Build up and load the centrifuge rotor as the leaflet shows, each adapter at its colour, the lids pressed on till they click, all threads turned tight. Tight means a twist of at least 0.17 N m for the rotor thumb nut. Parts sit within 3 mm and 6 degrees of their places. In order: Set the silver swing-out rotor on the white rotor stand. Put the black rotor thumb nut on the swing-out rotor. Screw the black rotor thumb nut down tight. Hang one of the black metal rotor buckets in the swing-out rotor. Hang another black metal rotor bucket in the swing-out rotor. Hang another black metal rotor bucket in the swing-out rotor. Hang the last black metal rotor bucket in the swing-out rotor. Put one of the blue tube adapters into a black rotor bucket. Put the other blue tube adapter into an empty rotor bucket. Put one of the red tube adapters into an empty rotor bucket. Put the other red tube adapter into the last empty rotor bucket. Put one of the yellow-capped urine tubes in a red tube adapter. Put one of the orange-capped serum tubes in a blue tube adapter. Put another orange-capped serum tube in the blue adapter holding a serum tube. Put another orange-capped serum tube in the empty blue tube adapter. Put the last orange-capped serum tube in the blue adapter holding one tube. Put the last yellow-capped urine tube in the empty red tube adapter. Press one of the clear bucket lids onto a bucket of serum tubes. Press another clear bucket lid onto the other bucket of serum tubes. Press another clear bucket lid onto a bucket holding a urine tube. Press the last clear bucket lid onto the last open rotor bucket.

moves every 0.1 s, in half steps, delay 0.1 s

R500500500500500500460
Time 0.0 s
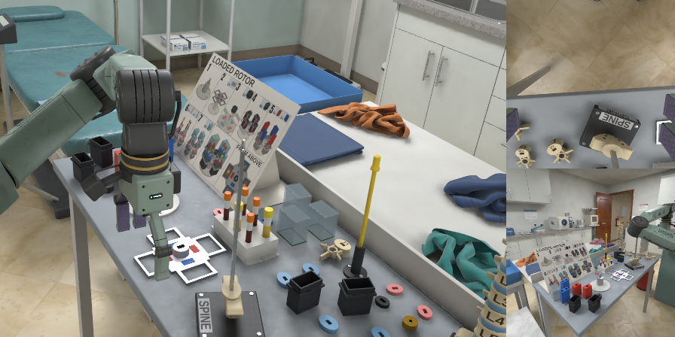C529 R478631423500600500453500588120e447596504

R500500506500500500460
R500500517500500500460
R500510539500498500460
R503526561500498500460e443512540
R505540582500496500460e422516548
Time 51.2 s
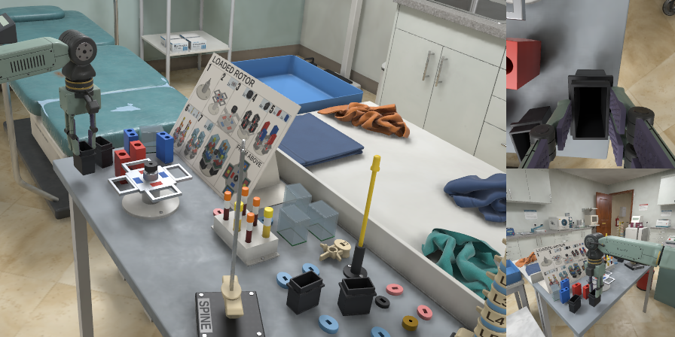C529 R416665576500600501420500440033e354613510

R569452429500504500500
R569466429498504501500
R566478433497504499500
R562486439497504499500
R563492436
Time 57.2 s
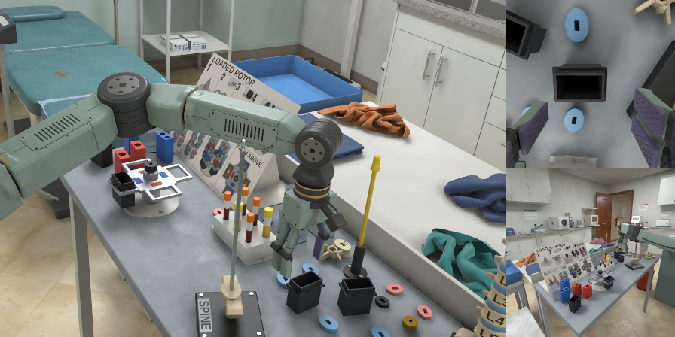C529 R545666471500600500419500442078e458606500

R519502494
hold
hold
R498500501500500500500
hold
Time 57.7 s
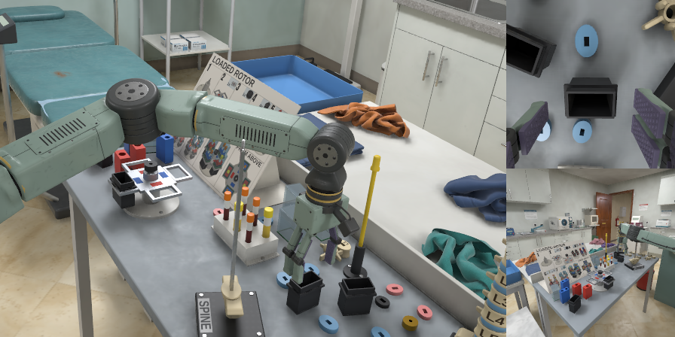C529 R549667470500600500419500442078e463608496

R497508503
R495516509
R494532511
R495540509500500500485
R497538503
R499528503
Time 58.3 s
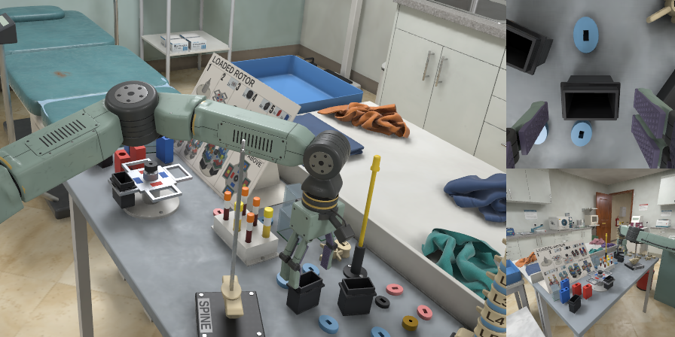C529 R548672471500600500418500442077e462610498

R500514500
hold
hold
R500500500500500500487
hold
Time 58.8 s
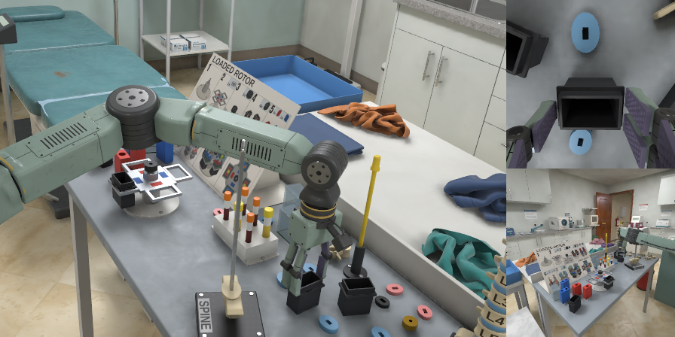C529 R548676471500600500419500442063e462612498

hold
hold
hold
hold
R500500500500500500492
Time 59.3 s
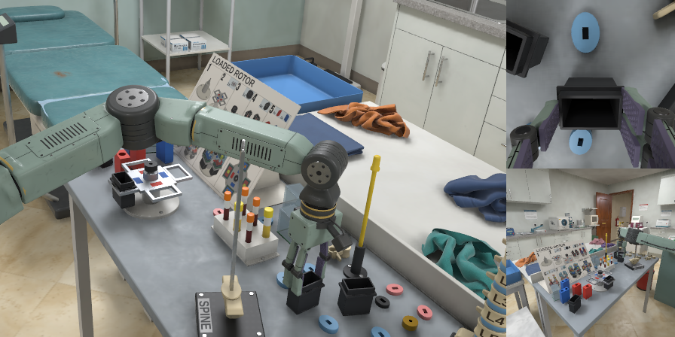C529 R548676471500600500419500442055e462612498

hold
hold
hold
R500486500
R498470501
R491442506
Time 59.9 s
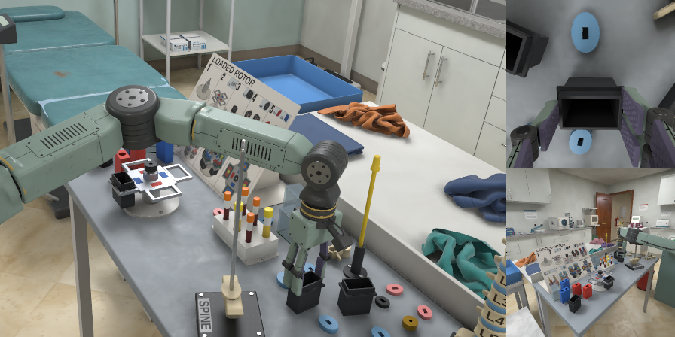C529 R548676471500600500419500442055e462611498

R477424513
R452426526
R427436538500502500500
R409456547
R406472551
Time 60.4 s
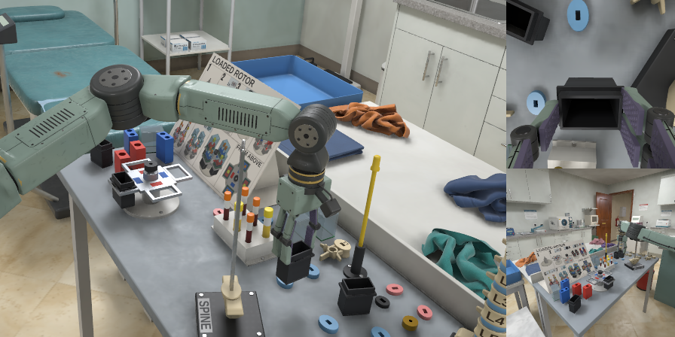C529 R539660476501600501418501442055e452603503

R415484545
R427490538499502503500
R426494542
R419494552e416490527
R415492562e406490525
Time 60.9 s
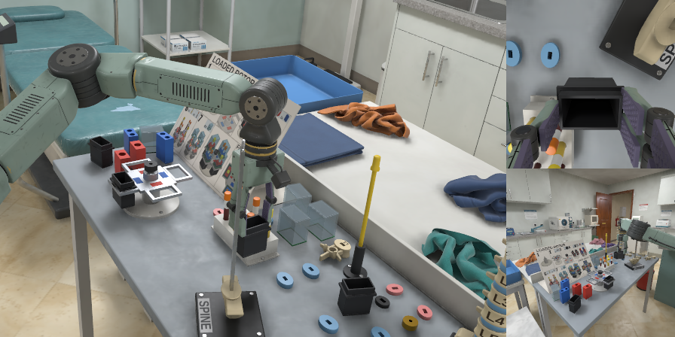C529 R518655487500600500417501444055e431599513

R413492567
R414492575498502501500
R418492580
R423492582501502502500
R428492585
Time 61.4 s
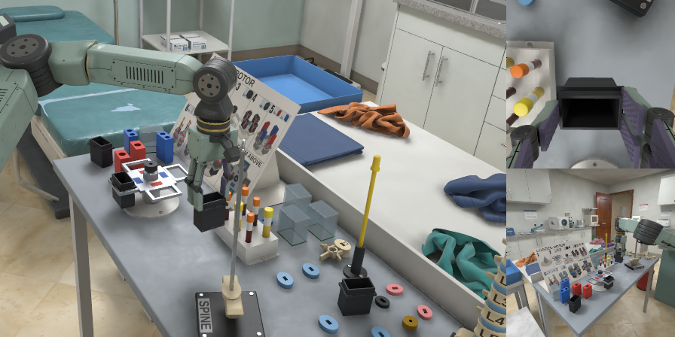C529 R496653505501600499417500444055e407598519

R441494573
R451494567
R450496569
R447496577500502500500
R444502581
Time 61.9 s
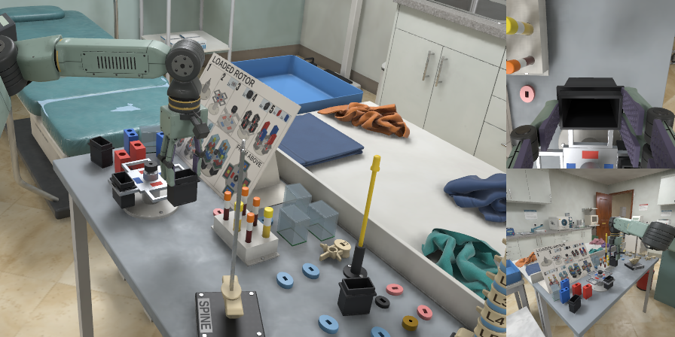C529 R481652524500600500417500445055e391600519

R448508575
R463516554
R481516529
R492512512
hold
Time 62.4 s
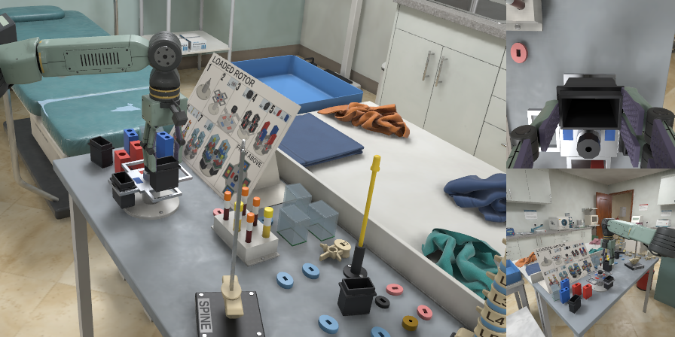C529 R470654539500600500416500445055e383604519

hold
hold
R500506500500502500500
R501512502
R501520502
